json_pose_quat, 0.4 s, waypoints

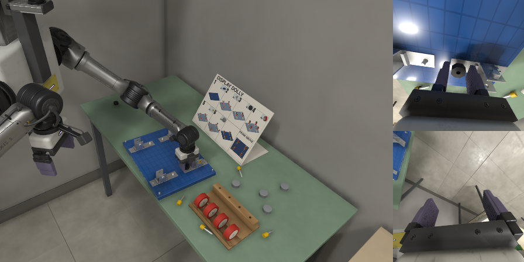R 311 -323 473, 0 0 -100, 0 -100 0, 94. L 607 108 54, 0 0 -100, 78 63 0, 36. Base. Camera 710 -853 1052, -5 77 -63, 99 12 6
{"right": {"position": [0.311, -0.323, 0.473], "rotation": [0.001, 1.000, 0.001, 0.000], "gripper": 0.094}, "left": {"position": [0.607, 0.108, 0.054], "rotation": [0.000, -0.432, -0.902, -0.001], "gripper": 0.036}, "base": [0.000, 0.000, 0.000]}

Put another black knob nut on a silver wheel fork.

{"left": {"position": [0.607, 0.109, 0.063]}}
